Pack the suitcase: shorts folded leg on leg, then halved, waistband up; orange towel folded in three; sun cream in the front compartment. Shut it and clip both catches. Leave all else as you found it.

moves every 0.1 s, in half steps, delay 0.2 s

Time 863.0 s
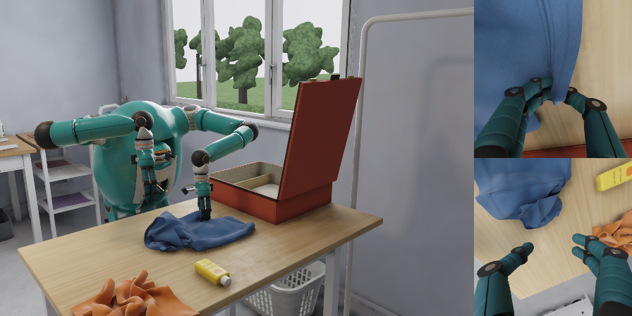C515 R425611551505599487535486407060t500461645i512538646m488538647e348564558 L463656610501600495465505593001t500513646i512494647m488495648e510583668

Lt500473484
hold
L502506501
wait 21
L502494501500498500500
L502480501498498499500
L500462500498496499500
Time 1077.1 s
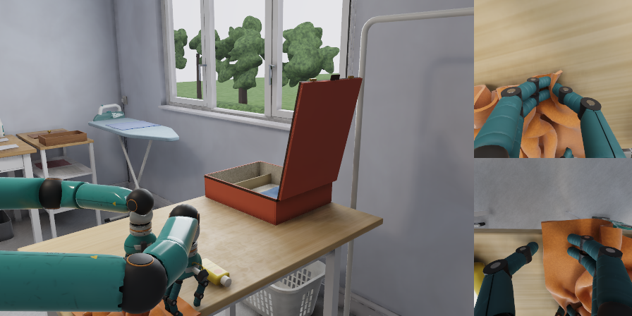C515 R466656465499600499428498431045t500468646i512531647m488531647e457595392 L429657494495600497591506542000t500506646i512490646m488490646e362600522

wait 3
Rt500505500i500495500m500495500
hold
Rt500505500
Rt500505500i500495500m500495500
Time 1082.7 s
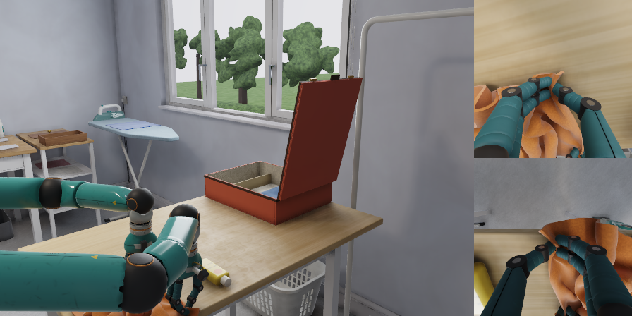C515 R466655465499600499428498431000t500496645i512511646m488512646e457594392 L429655495495600497590506544000t500506646i512491646m488490646e362599523

R498466503501500498500 L499466518502490497500
R498468503502500497500 L501466519503490495500
R496466502503502495500 L500466521504490493500
R496466502504502493500 L497466521507490492500
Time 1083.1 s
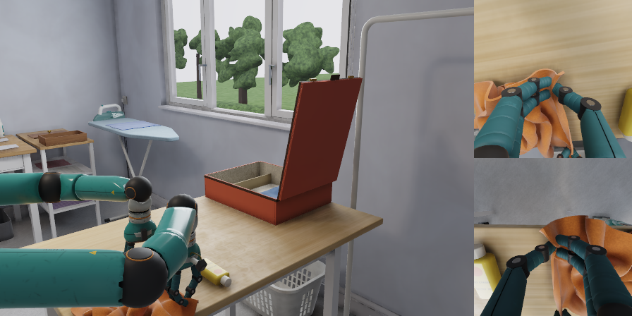C515 R465647466501600501428501431000t500496645i512511646m488512646e457590392 L429646500499600499586501551000t500506646i512491646m488490646e360595526

R497466505506502494500 L496468523507488492500
R497470505505502496500 L497472521506490494500
R498474503502502497500 L497476521505492496500
R499480502 L496482519504492498500
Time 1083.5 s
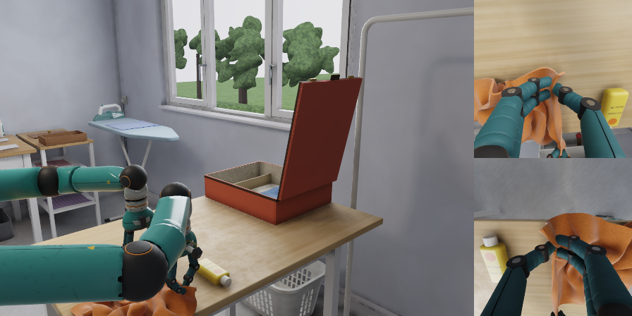C515 R464639468505600505427507432000t500496645i512511646m488512646e458587391 L429639504505600503582494557000t500506646i512491646m488490646e358591530

R500486500499500497500 L497488514502494497500
hold
hold
L497502505
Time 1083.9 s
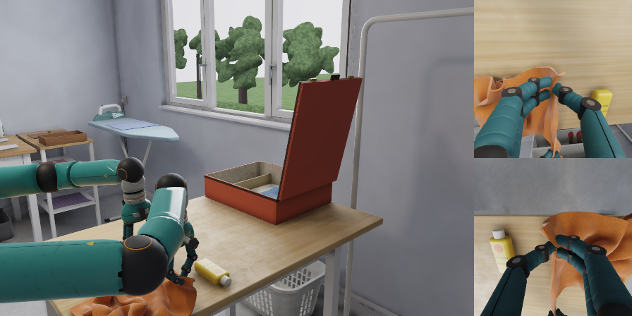C515 R463636469506600505427508432000t500496645i512511646m488512646e458586392 L429636506507600505580491560000t500506646i512491646m488490646e356590531

hold
R503500495501502498500 L497500505
R498486499502502497500 L496486507505498499500
R494470503504502493500 L494470510507496495500
R484450507509502489500 L489450512509494492500
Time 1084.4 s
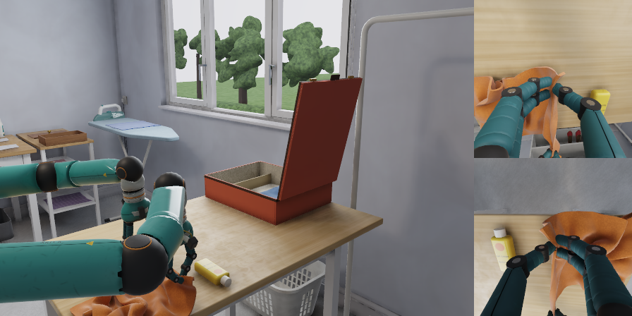C515 R462634469507600507427510433000t500496645i512511646m488512646e458585391 L429635506508600506579490560000t500506646i512491646m488490646e356589531

R478436510511504485500 L485436514512494491500
R474426513512502484500 L480428514514496487500e479448520
R470428513512500484500 L477426512513500485500e470442524
R468428512513500485500 L472428512513500485500
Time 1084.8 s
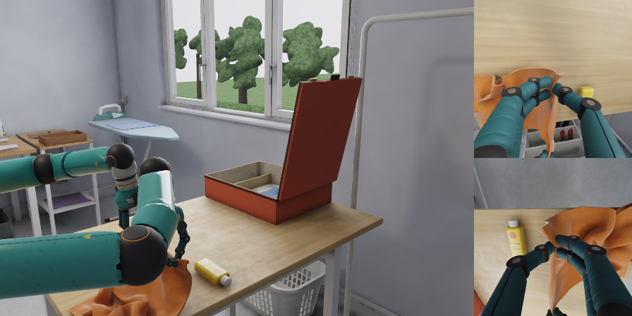C515 R458621472517598514427522435000t500496645i512511646m488511646e458579391 L426622509516598515576479561000t500506646i512491646m488490646e353581535

R468428512513500485500 L470426513513500485500e466446520
R468430512512500486500 L468428512512500486500e461442519
R470428513512500486500i500480491 L466428511512500486500e461446517
R470428513513500485500 L465428512512500486500e460450514
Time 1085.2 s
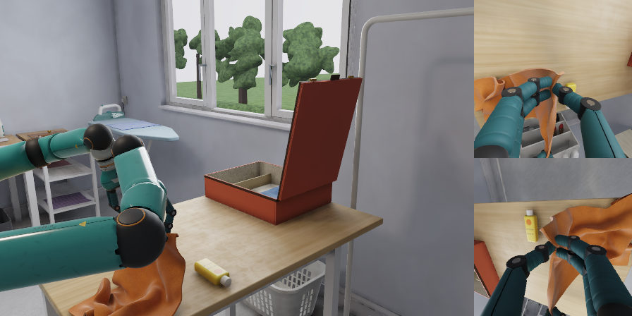C515 R450603475529592525431538438000t500496645i512511645m488511646e457572393 L419604512528592526572462558000t500506646i512491646m488490646e345569539

R470428515513500485500 L469426514513500485500e457442510
R474428517512500484500e488444514 L471428518513500485500e457448507
R477430519512500484500e486440513 L473428519512500486500
R479430520513500485500e484452516 L475428520512500486500e478478501
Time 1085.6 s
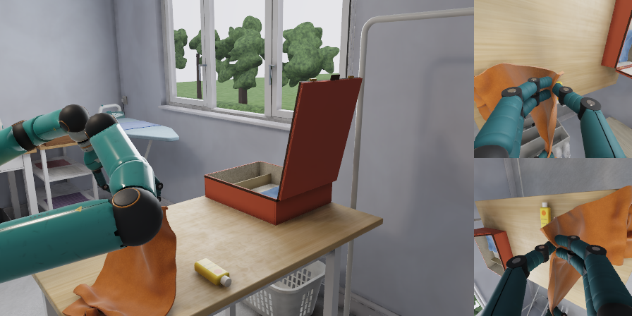C515 R445589478539586533436551442000t500496645i512511645m488511645e455563397 L413589515538586534568450553000t500506646i512491646m488490646e335558542

R478430522513500485500e482450515 L478428522513500485500e467476504
R480432523513500485500e479446513 L480432523513500485500e461470503
R478426522514500483500e477450517 L478424522514500483500
R479428520513500485500e478460518 L478428522514500483500
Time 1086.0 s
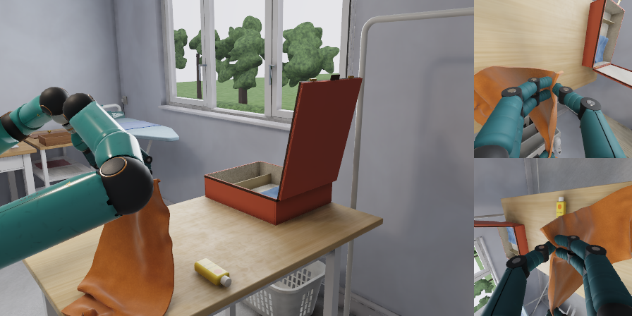C515 R440571484550576542444565449000t500496646i512510645m488511645e451551400 L408571521548576543560436547000t500506646i512491646m488490646e328551543

R480432523513500485500e477462519 L480430523513500485500
R481438521513500485500e475456511 L481438521512500486500
R483444518511500488500e475456504 L483444518511500488500
R488458514508500491500 L487458511508498491500
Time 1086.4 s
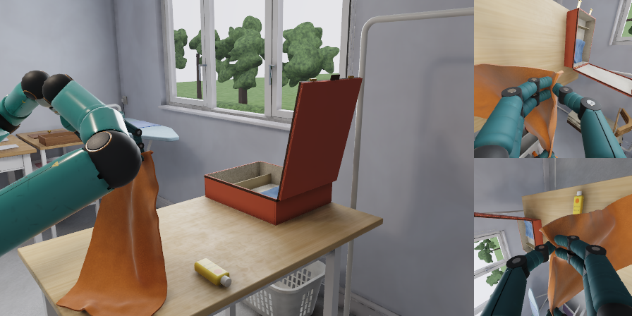C515 R435556488558565549452576456000t500496646i512510645m488511645e445542403 L404556526557566550553425540000t500506646i512491646m488490646e320546543

R493472508506500494500 L492472509506498494500
R498486503505500496500 L497484505
R499496502 L499496502501500498500
hold
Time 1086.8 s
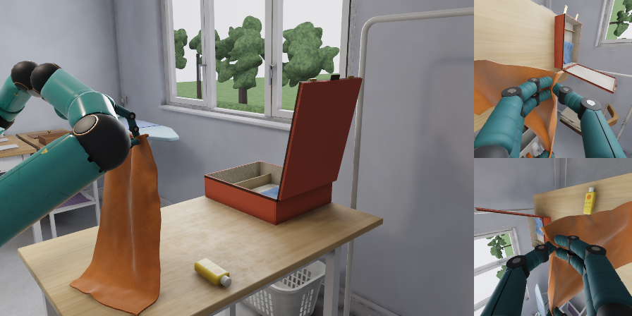C515 R434551490560561551455579459000t500496646i512510645m488511645e443538404 L402551527558562552550422537000t500506646i512491646m488490646e318545543

hold
hold
hold
hold
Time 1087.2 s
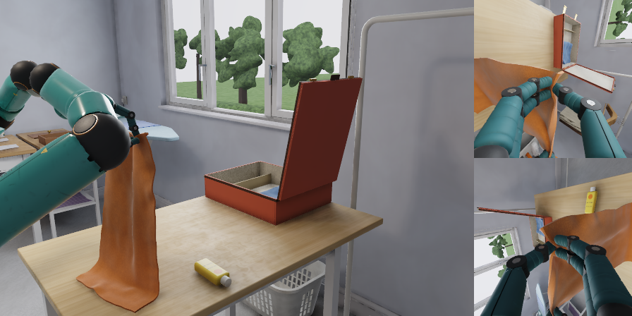C515 R434551490560561551455579459000t500496646i512510645m488511645e443538405 L402551527559562552549421537000t500506646i512491646m488490646e317545543

hold
hold
R499494497 L498494499
R498478496e500492504 L497476498501500498500e505492499
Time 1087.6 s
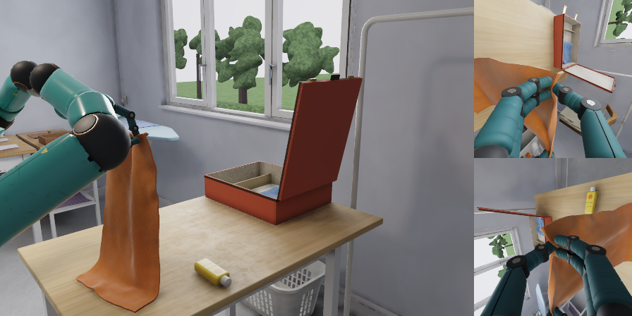C515 R434551490560561551455579459000t500496646i512510645m488511645e443538405 L402551527559562552549421537000t500506646i512491646m488490646e318545543

R496456495501500498500e496480507 L496456495e506480497
R495442497502500497500e491468504 L496444495501500498500e505468491
R497450498e490468501 L495450497503500499500e501468491
R497452498501500498500e487464495 L496452500e494462490
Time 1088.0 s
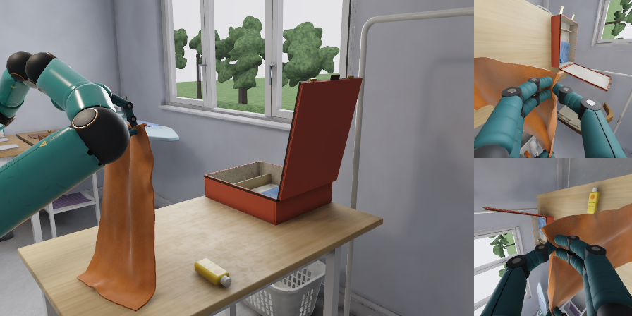C515 R433542489561560552456580459000t500496646i512510645m488511645e441533405 L402542526560561552548421537000t500506646i512491646m488490646e319541542

R497460498e490466490 L498460499501500498500e490464490
R499466497e487468490 L498464499e489468487
R500458500e481462485 L498458499e485460482
R501464503e478464483 L502464501e482462478
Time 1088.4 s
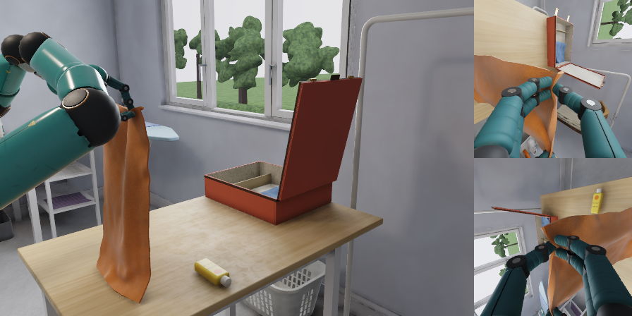C515 R432530489562559552457581460000t500496646i512510645m488511645e438526404 L401530526560559553548420536000t500506646i512491646m488490646e317533539

R507482504499500502500e478474483 L506482506499500502500e481472477
R511504509498500503500e484492488 L510504510498500503500e487488483
R511516509498500503500e497508498 L510516510495500504500e499506495
L508516507
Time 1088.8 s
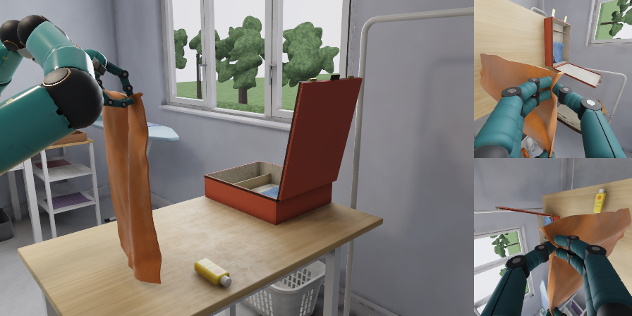C515 R433527490561561551455579459000t500496646i512510645m488511645e433519400 L402528527559561552549421537000t500506646i512491646m488490646e313526534

R502500501
hold
hold
R498496496500500500500
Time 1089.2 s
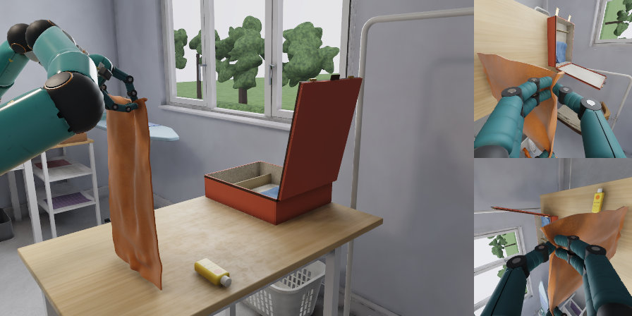C515 R434529490560561551455579459000t500496646i512510645m488511645e434521401 L403529527559562552550422538000t500506646i512491646m488490646e314528535

hold
hold
R500498500
E501498
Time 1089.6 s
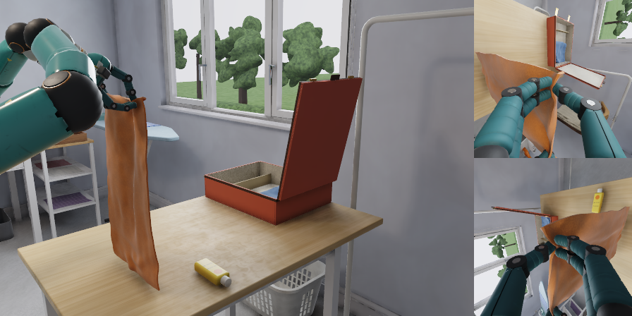C515 R434529490560561551455579458000t500496646i512510645m488511645e434521401 L403529527559562552550422538000t500506646i512491646m488490646e314528535

E509481
E522455
E534431
E537426
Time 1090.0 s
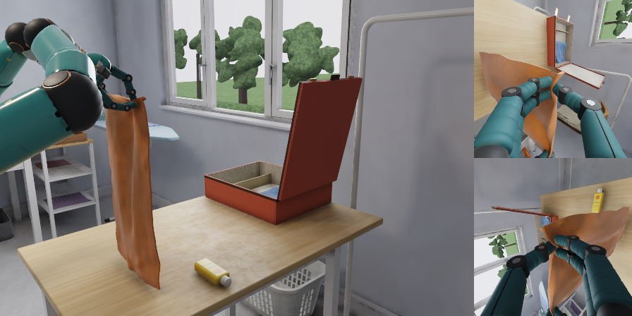C515 R434529490560561551455579458000t500496646i512510645m488511645e434521401 L403529527559562552550422538000t500506646i512491646m488490646e314528535

E528443
hold
hold
hold
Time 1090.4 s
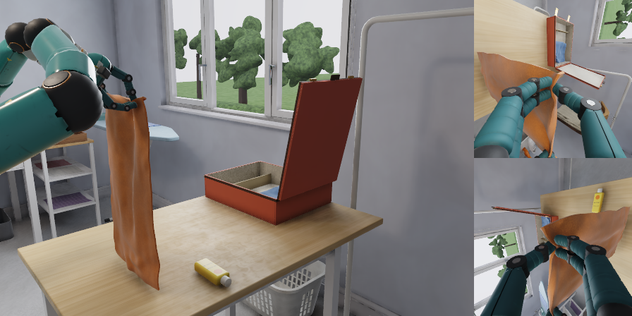C515 R434528490560561551455579458000t500496646i512510645m488511645e434521401 L403529527559562552550422538000t500506646i512491646m488490646e314528535

hold
hold
hold
hold
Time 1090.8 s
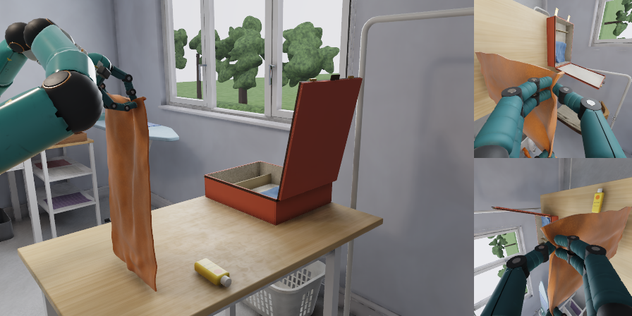C515 R434528490560561551455579458000t500496646i512510645m488511645e434521401 L403529527559562552550422538000t500506646i512491646m488490646e314528535

hold
hold
hold
hold
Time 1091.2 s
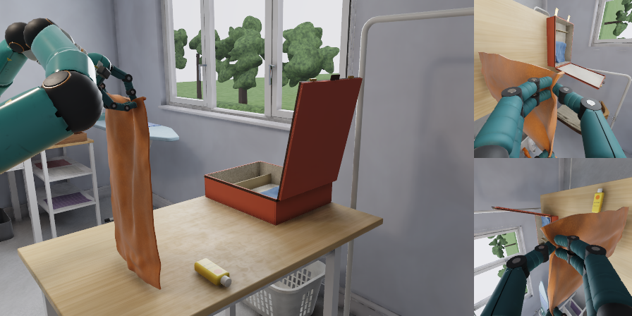C515 R434528490560561551455579458000t500496646i512510645m488511645e434521401 L403529527559562552550422538000t500506646i512491646m488490646e314528535

hold
hold
hold
hold
hold
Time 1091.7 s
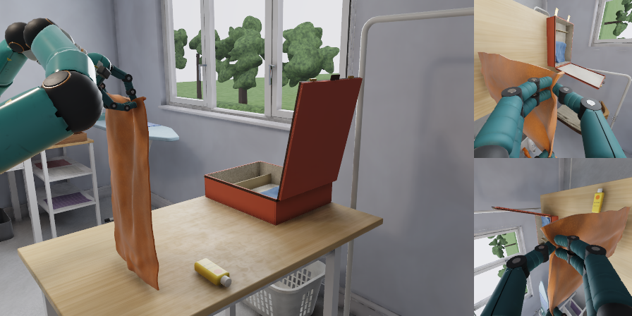C515 R434528490560561551455579458000t500496646i512510645m488511645e434521401 L403529527559562552550422538000t500506646i512491646m488490646e314528535

hold
hold
hold
hold
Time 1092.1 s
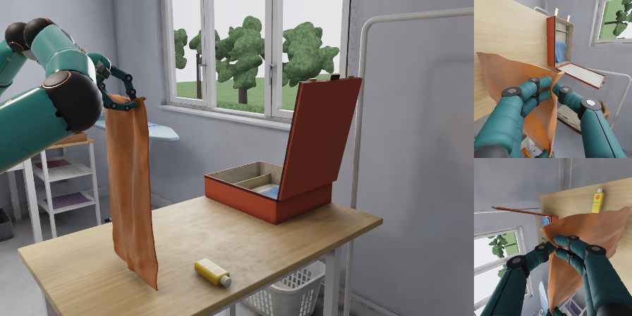C515 R434528490560561551455579459000t500496646i512510645m488511645e434521401 L403529527559562552550422538000t500506646i512491646m488490646e314528535

hold
hold
R510496503501500498500 L509496505501500498500
R521490509503500497500 L521490509503500497500
R534486515504500495500 L534486515504500495500
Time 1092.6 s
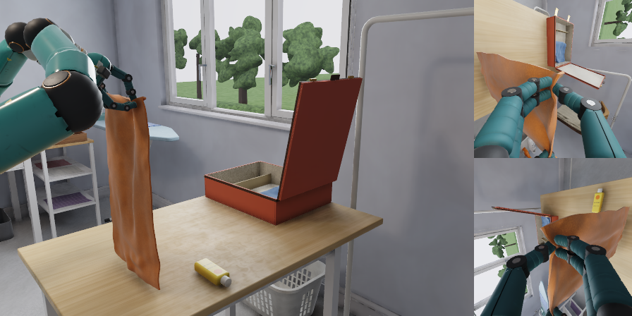C515 R435528491561561552456580459000t500496646i512510645m488511645e434521401 L404528528559561552549421537000t500506646i512491646m488490646e314528535

R544482519504500495500 L542484519505500494500
R549480520505500497500 L546482520506500492500
R546480520507500495500 L546480520506500492500
R542482519505500494500 L542482519505500494500
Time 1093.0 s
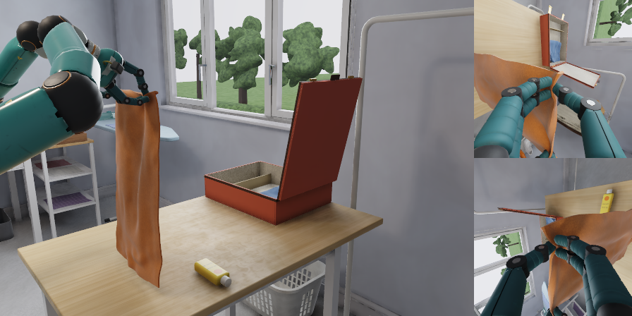C515 R444524494562558553457582461000t500496646i512510645m488511645e434521401 L412525531562557554546418535000t500506646i512491646m488490646e319527533

R536484517505500494500 L536486517505500494500
R527488512 L525488513
R519492508503500497500 L516492508503500497500
L507494504
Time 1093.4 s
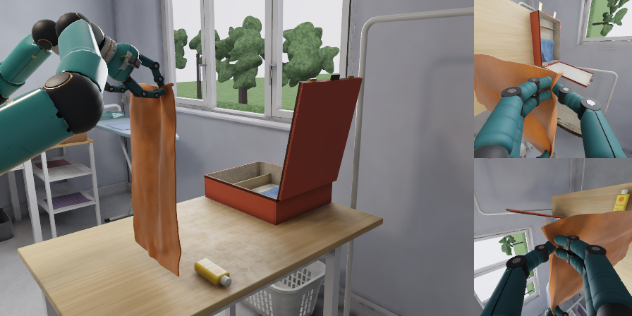C515 R452521498564554555460584464000t500496646i512510645m488510645e434522402 L421521535564553556543416532000t500506646i512491646m488490646e324527530

R502498501
L500500500
hold
hold
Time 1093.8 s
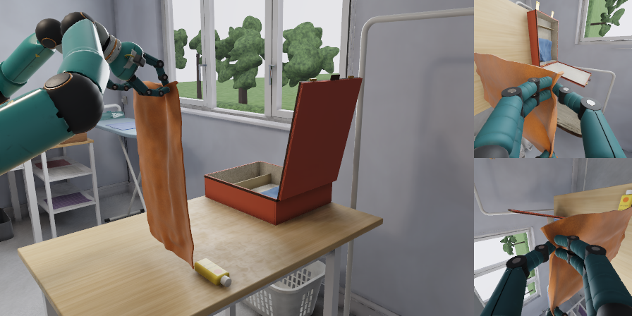C515 R453520499564553555461585464000t500496646i512510645m488510645e434522402 L421521535564553556543415531000t500506646i512491646m488490646e324526530

hold
hold
hold
hold
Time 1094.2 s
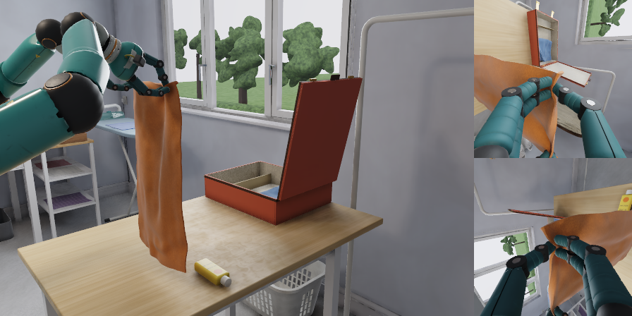C515 R453520499564553555461585464000t500496646i512510645m488510645e434522402 L421521535564553556543415531000t500506646i512491646m488490646e324526530

B500502500
B500508500
B500515501
B500522502
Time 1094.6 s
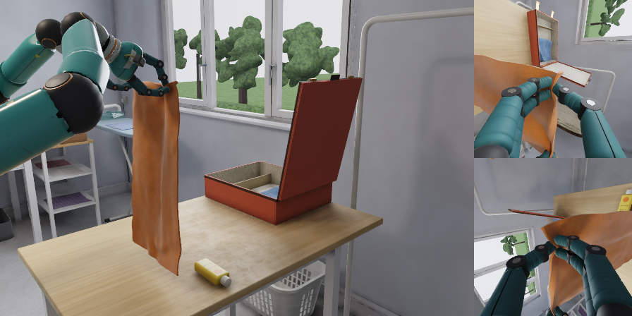C515 R453520499564553555461585464000t500496646i512510645m488510645e433522403 L421521536564553556543415531000t500506646i512491646m488490646e324526531

B499527502
B499530502
B500531502
B500530501
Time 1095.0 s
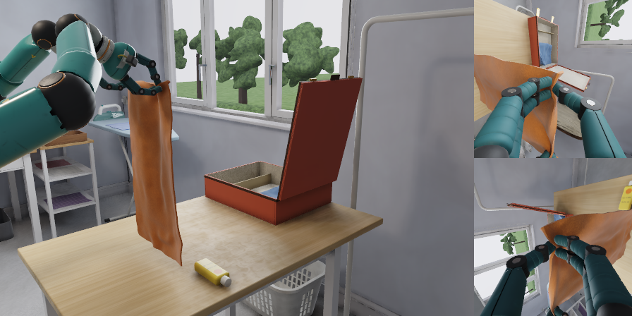C515 R444520509564553556461585464000t500496646i512510645m488510645e426522412 L412521546564553556542415532000t500506646i512491646m488490646e315526539

B500526501
B500520501
B500513501
hold
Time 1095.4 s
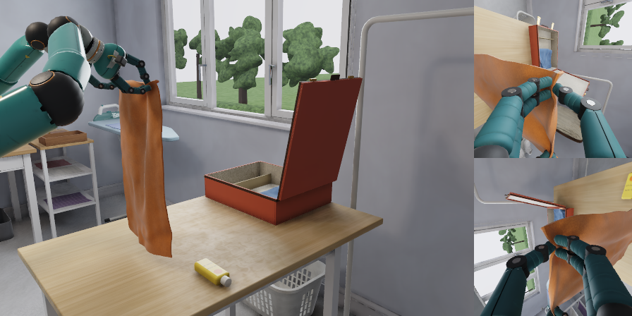C515 R436520519564553556461585464000t500496646i512510645m488510645e418522422 L404521555564553556542415532000t500506646i512491646m488490646e307526548

hold
hold
hold
hold
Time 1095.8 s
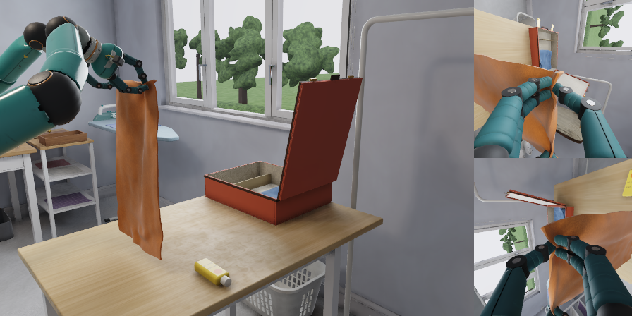C515 R436520519564553556461585464000t500496646i512510645m488510645e417522422 L404521555564553556542415532000t500506646i512491646m488490646e307526549

hold
hold
hold
hold
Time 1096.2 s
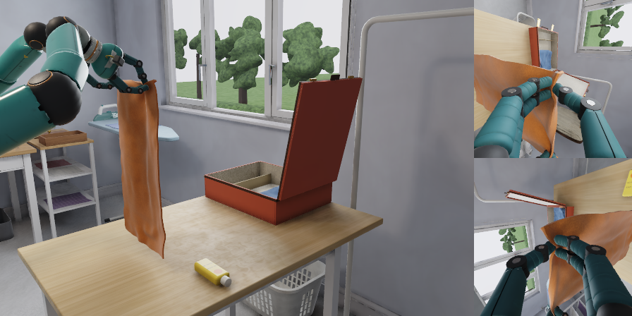C515 R435520519564553556461585464000t500496646i512510645m488510645e417522422 L403521556563553556542415532000t500506646i512491646m488490646e307526549

hold
hold
hold
hold
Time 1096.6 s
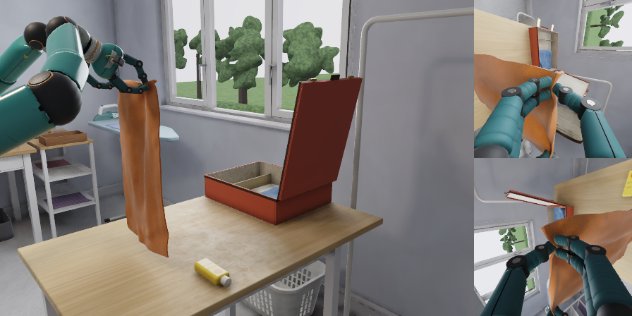C515 R435520519564553556461585464000t500496646i512510645m488510645e417522423 L403521556563553556542415532000t500506646i512491646m488490646e307526549

hold
hold
hold
E500506
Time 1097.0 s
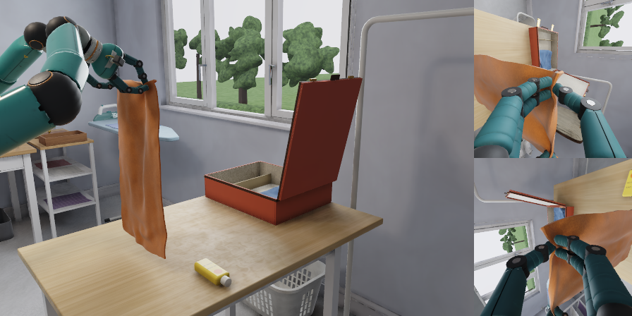C515 R435520519564553556461585464000t500496646i512510645m488510645e417522423 L403521556563553556542415532000t500506646i512491646m488490646e307526549

E500526
E500553
E500573
E500571
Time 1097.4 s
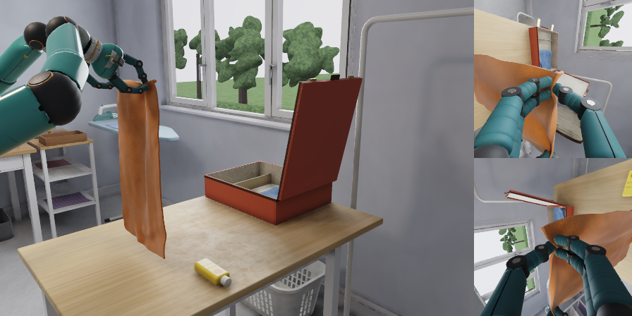C515 R435520519564553556461585464000t500496646i512510645m488510645e417522423 L403521556563553556542415532000t500506646i512491646m488490646e307526549

E500549
hold
hold
hold
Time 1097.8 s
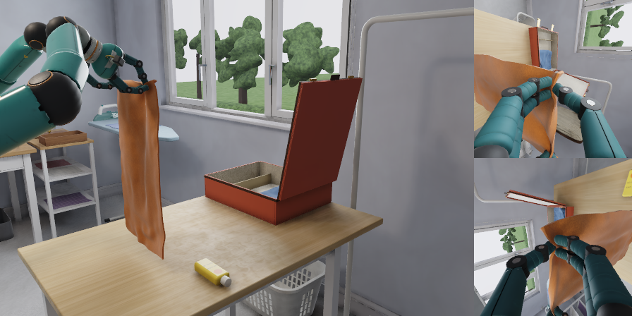C515 R435520519564553556461585464000t500496646i512510645m488510645e417522423 L403521556563553556542415532000t500506646i512491646m488490646e307526549

hold
hold
hold
hold
hold
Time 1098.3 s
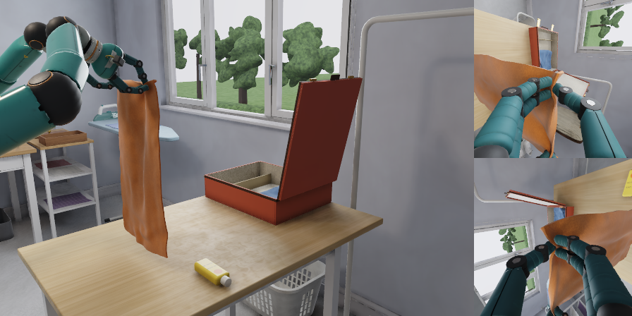C515 R435520519564553556461585464000t500496646i512510645m488510645e417522423 L403521556563553556542415532000t500506646i512491646m488490646e307526549

hold
hold
hold
hold
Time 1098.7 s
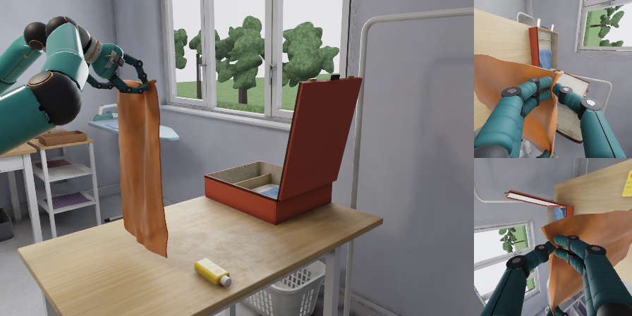C515 R435520519564553556461585464000t500496646i512510645m488510645e417522423 L403521556563553556542415532000t500506646i512491646m488490646e307526549

hold
hold
hold
hold
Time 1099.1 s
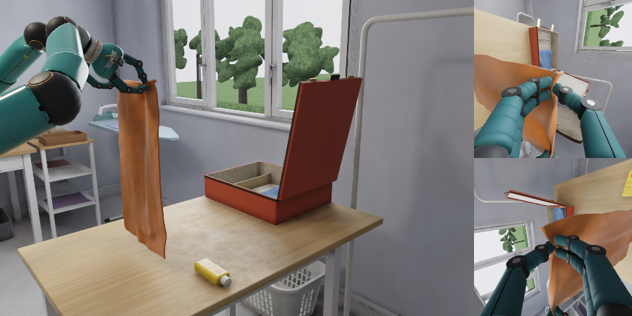C515 R435520519564553556461585464000t500496646i512510645m488510645e417522423 L403521556563553556542415532000t500506646i512491646m488490646e307526549

hold
hold
hold
hold
hold
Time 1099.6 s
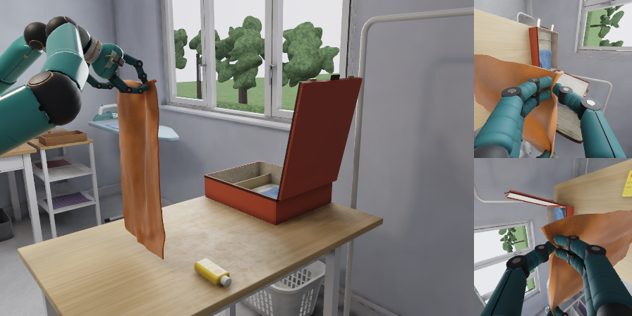C515 R435520519564553556461585464000t500496646i512510645m488510645e417522423 L403521556563553556542415532000t500506646i512491646m488490646e307526549

hold
hold
hold
hold
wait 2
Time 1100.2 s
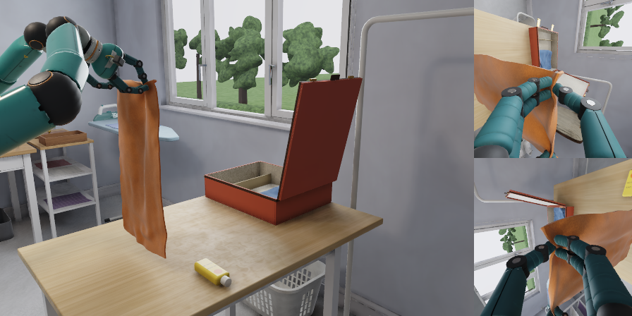C515 R435520519564553556461585464000t500496646i512510645m488510645e417522423 L403521556563553556542415532000t500506646i512491646m488490646e307526549

R503500503 L503500503
R520498514 L520498514
R542500528 L542500528
R562502542501500498500 L562502542501500498500
R572504548503500497500 L572502548503500497500
R566504543 L566502546
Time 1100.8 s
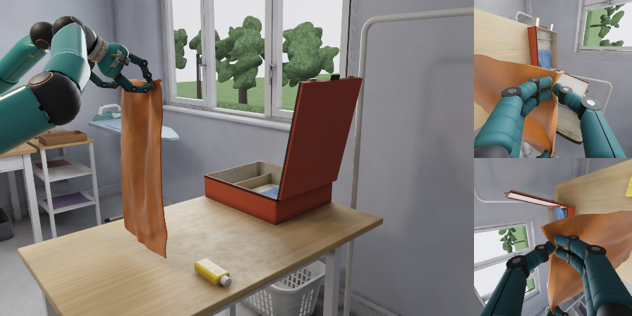C515 R442520523564553556461585464000t500496646i512510645m488510645e416523427 L410521560563553556542415532000t500506646i512491646m488490646e312527546

R555504534503500497500 L556502537503502497500
R539504525 L540504526
R527506518503500497500 L529508519501500496500
R516510509501500498500 L516512509500500497500
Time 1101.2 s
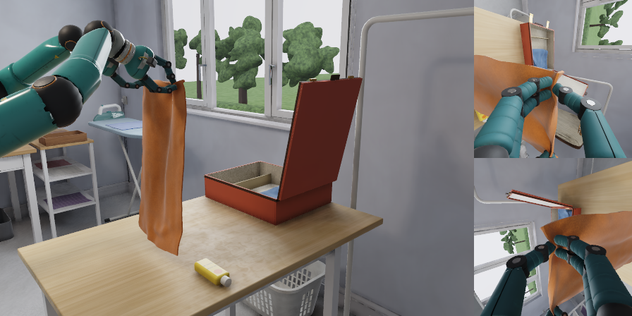C515 R455521532565552556462586465000t500496646i512510645m488510645e412524434 L424522569565552556542414531000t500506646i512491646m488490646e321527541

R503518500499502502500 L503518500499500502500
R486534488496502505500 L486532488496500505500
R474548478494500508500 L474548478494500508500
R469554471491500511500 L468554473492500509500
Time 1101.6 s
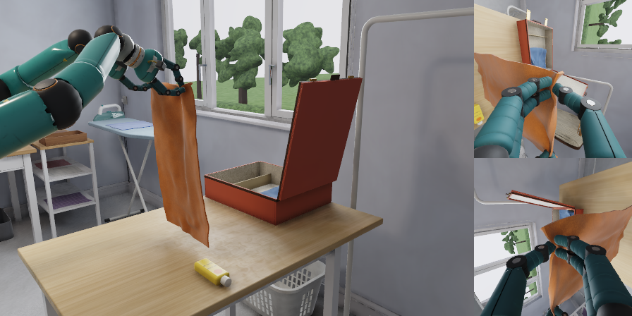C515 R458525534565552555462585464000t500496646i512510645m488510645e413526433 L426525570564552556542415532000t500506646i512491646m488490646e321529541

R468550470491500511500 L466552472491500511500
R468548470491500511500 L468548473491500511500
R466546472491500511500 L468546473491500511500
R468544473491500511500 L468544473491500511500
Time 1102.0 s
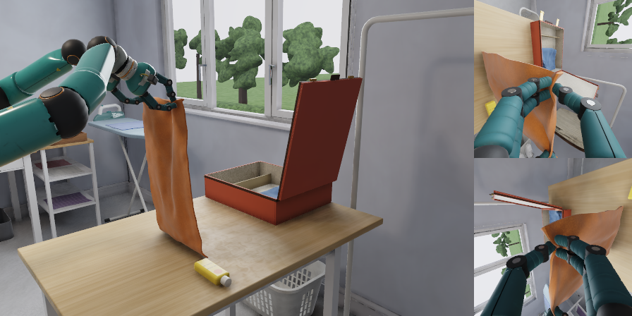C515 R450538527560561552455579459000t500496646i512510645m488510645e418530428 L418538563560561552548421537000t500506646i512491646m488490646e316534547

R466542472491500511500 L468542473491500511500
R468542470491500511500 L466542472489500509500
R466540469491500511500 L466542469489500509500
R466540469491500511500 L465542470491500511500
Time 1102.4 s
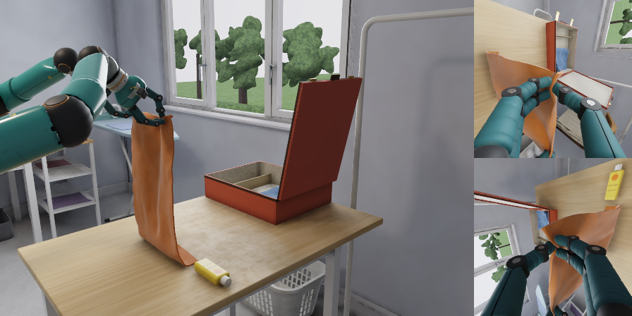C515 R442547520555569547449573454000t500496646i512510645m488511645e421533424 L411548557556568548554427542000t500506646i512491646m488490646e312537550

R465540470491500511500 L465540470491500511500
R463540469491500511500 L465540470491500511500
R468538470492500509500 L466538472491500511500
R480522483495500506500 L480524483
